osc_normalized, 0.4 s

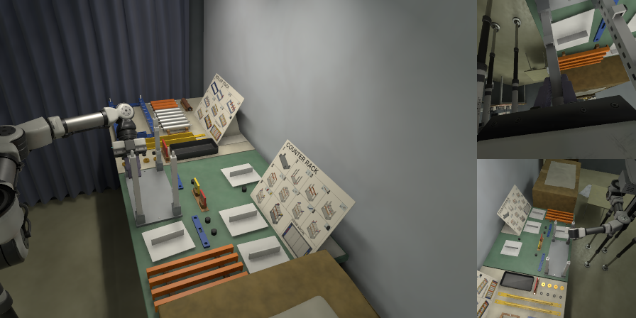R 548 367 233, 1 -70 -71, 100 3 -1, 20. Base. Camera 501 -591 908, 35 76 -55, 92 -38 6

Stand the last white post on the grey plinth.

[0.001, -0.002, -0.062, 0.000, 0.000, 0.000, 1.00, 0.000, 0.000, 0.000]
